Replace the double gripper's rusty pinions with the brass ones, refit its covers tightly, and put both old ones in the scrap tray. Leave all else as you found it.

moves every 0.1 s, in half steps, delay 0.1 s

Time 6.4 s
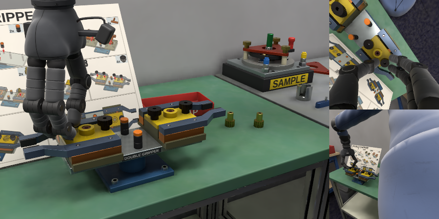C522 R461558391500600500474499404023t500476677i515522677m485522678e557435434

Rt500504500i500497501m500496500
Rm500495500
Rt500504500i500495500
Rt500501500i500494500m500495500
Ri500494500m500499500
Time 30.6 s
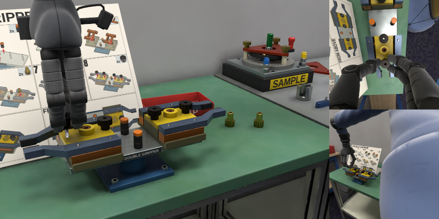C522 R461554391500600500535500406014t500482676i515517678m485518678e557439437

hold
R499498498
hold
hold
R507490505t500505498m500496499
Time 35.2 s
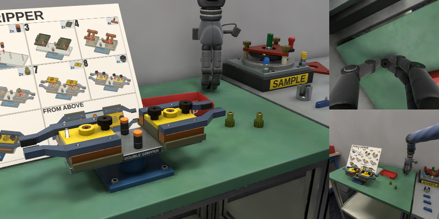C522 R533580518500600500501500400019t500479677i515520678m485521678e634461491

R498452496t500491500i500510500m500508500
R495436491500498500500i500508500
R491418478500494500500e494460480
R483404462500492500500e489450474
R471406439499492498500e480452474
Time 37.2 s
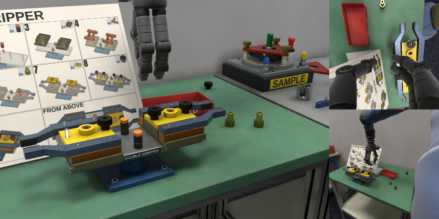C522 R489546427500600501530501405037t500470677i515529678m485529678e589431459

R451500395498492501500e432506459
R456502406498492501500e437506460
R463504418498492501500e447508466
R470504432
R477506447
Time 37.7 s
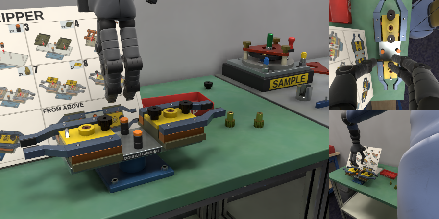C522 R477548403501600500536500407037t500470677i515529678m485529678e573432447

R484508463
R492506479
R498502492
hold
hold
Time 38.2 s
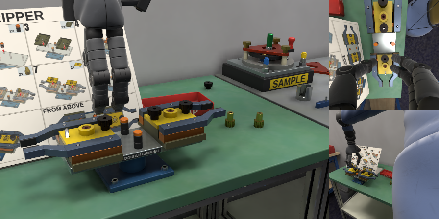C522 R475549399500600500536500407037t500470677i515529678m485529678e570433446

R498512496500498500500t500505500i500495500m500495500
R498526496i500494500
R498532496t500505500m500495500
R499528498t500505500i500494500m500494500
R501520497t500505500i500494500m500495500
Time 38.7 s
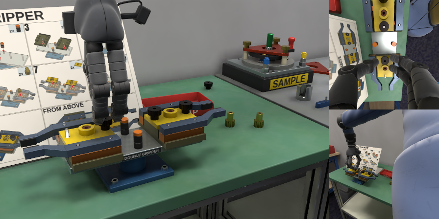C522 R475555399500600500537500407025t500475677i515523678m485523678e568437447

R503514496t500505500i500494500m500494500
R501506497t500505500i500494500m500494500
Rt500501500i500494500m500494500
Ri500494500m500499500
Rt500505498i500496498m500495498
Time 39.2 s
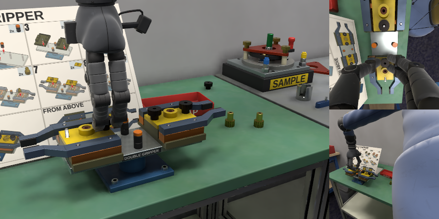C522 R475557398500600500537500407015t500479677i515516679m485518679e567438448

Rt500515494i500490495m500489495
R499500498501496502500t500524490i500484493m500482493
R498498496501480502500t500518492i500487494m500486494e500490491
R498496496500460500500t500517493i500488495
R497498495500438500500t500519491i500486494m500484493
R497498495500422500500t500520491i500485494m500483493
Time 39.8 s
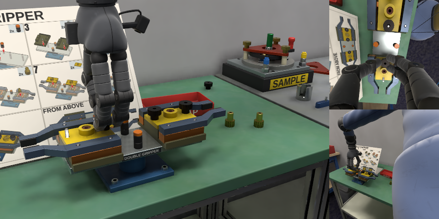C522 R475558399500600500556500417011t500482676i515515678m485517678e568436446

R499496494500414500500t500522490i500483493m500481493e500472473
R499498494500422500500t500523489i500482492m500480492
R500498496500452500500
R500498496500482500500
hold
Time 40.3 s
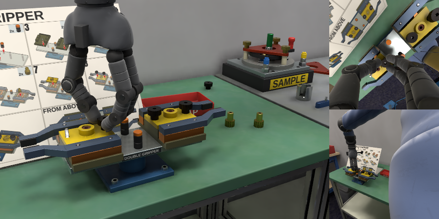C522 R474558398500600500593500464011t500482676i515514678m485517678e568430441

hold
Rt500518492i500487495m500485494
Rt500506498i500495499m500495499
Rt500499500i500501500m500501500
Rt500498500i500502500m500502500
R500498496t500497499i500503499m500503499
Rt500496500i500504500m500504500
Rt500487500i500515500m500513500
R503498496t500489501i500517500
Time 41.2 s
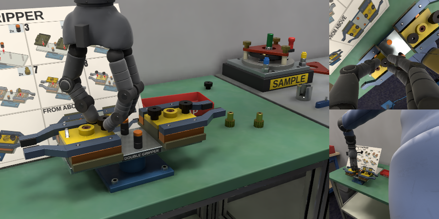C522 R474558398500600500593500464020t500477676i515519678m485521678e568430441

Rm500509500
Ri500505500
R499498498499506498500i500499500
R500494500493538486500
R500492500485572474500
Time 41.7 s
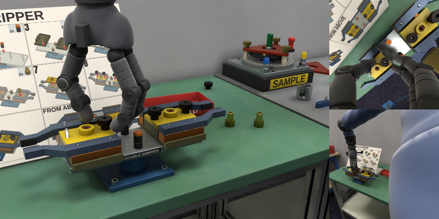C522 R475557398502600499591498459042t500468677i515533678m485532678e567432442

R499492503480588474500e487562545
R502492504481592480500e510568567
R505490502488590490500e528566578
R506488499496590497500e540560578
R505492497500590500500e543554570
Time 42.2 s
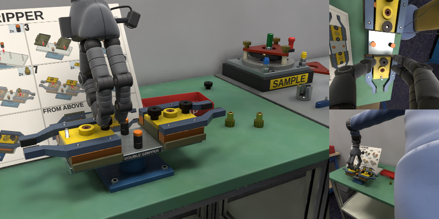C522 R475555399508597478531476408042t500467677i515532678m485532678e571448459

R503496496500588500500e539550559
R501498497500586500500
R503498496500584500500
R513498486498556501500
R525498474
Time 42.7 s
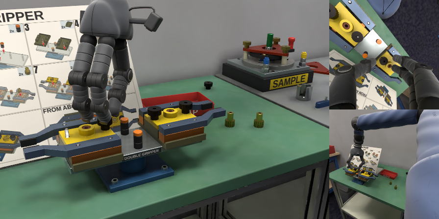C522 R476555399489597479456476413042t500467677i515532678m485532678e580459471

R520498452501502502500e495496496
R506498432
R487500448
R476504483
R484502517
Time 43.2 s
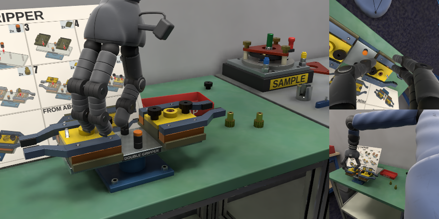C522 R477555387488597479453476415042t500467677i515532678m485532678e575458467

R496500531
R493498535t500498500
R477498534500500500500t500497500
R465500520
R462498504
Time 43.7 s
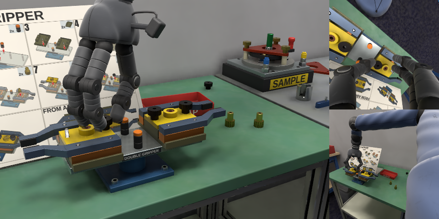C522 R474555395489597479452476416045t500464677i515532678m485532678e576459468

R467498488t500504499e477496482
R470498477t500506499
R470494486t500508499
R473492500t500509499
R506494524
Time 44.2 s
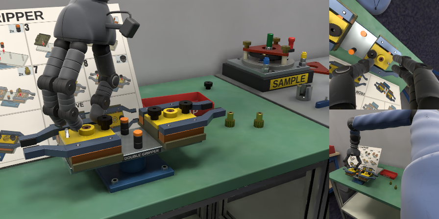C522 R465555394489597479453476415042t500467676i515532678m485532678e570458464

R546496537t500499500
R569496516
R575496480e543498527
R548498444e508494503
R513498424
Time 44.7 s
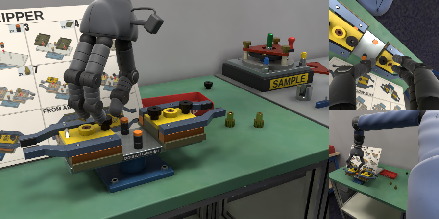C522 R479555396488597479453476415042t500467676i515532678m485532678e580458470

R487502444
R477506485
R484502517
R496500531
R493498535
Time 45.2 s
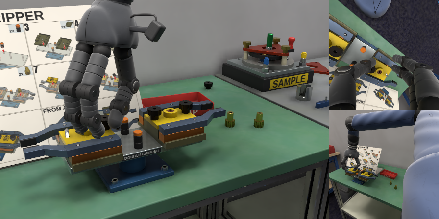C522 R476556390489597479453476415041t500468676i515532678m485532678e576459468

R478498531
R466498517
R463498503t500502500
R465498489t500504500e477498482
R469498478t500506500
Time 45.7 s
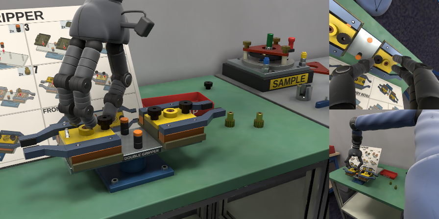C522 R470555396489597479452476415047t500462677i515532678m485532678e573458466

R470496486t500508499
R475494499t500509499
R506494521t500505499
R544496538t500499500
R569496516e556500539
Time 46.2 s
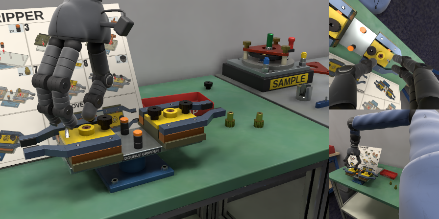C522 R467555397489597479453476415039t500470677i515532678m485532678e575459468

R572496479e542496526
R548496444
R514498426t500499500
R486502446
R476504483
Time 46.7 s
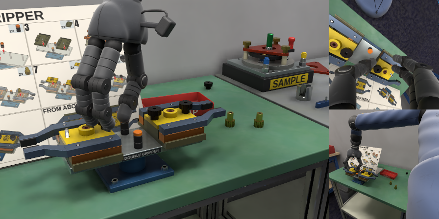C522 R478555388488597479453476415042t500467677i515532678m485532678e576458468

R484502517
R498500530
R493498535
R478498531
R466500517e489498492
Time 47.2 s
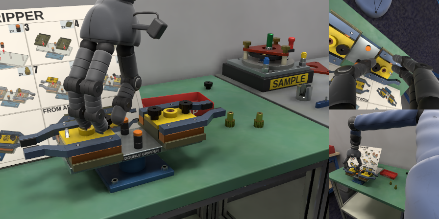C522 R476555394489597479452476416044t500465677i515532678m485532678e577459469

R463500503
R465498489t500504499
R469496478t500506499
R469494484t500508499
R472492498t500509499
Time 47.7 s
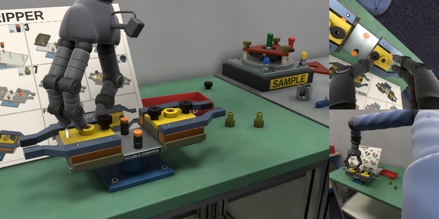C522 R467555394489597479453476415047t500462677i515532678m485532678e570458464

R483494506t500506499
R493496504t500500499
Rt500498500
hold
R502498499t500498501
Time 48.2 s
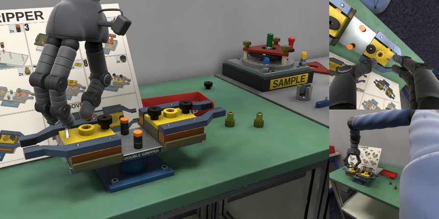C522 R463555395488597479453476415041t500468676i515532678m485532678e570458463

R522498513
R551498530e549500535
R570498514501502502500e556498539
R575496480e541502528
R550498443e507502505
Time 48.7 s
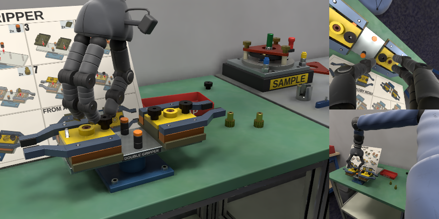C522 R475555398487597479452475416042t500467677i515532678m485532678e578458469

R514500426e476500483
R486500446
R476504483
R484504517
R498500530
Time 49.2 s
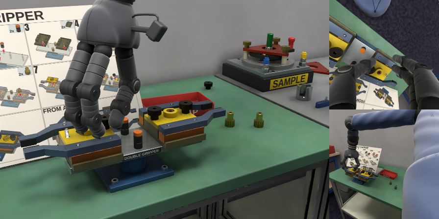C522 R476556389488597479452476416041t500468677i515532678m485532678e575458468

R493496535
R478498531
R467500519
R462498504t500502499
R465498489t500504499
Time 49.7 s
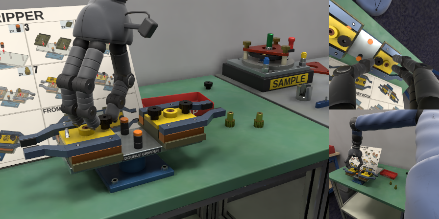C522 R471556396488597479452476416047t500463677i515532678m485532678e575459468

R469498478t500506499
R469496484t500508498e477498482
R475494499t500509498
R505492522
R544494538t500500501
